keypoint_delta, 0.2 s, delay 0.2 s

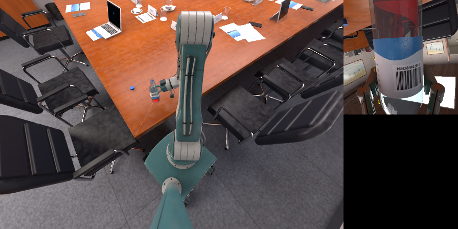R -122 580 461, -93 34 -17, 11 -17 -98, 48. Camera 713, 0 89 45, 100 0 0

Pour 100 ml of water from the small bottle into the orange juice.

R460524502497490491503512508
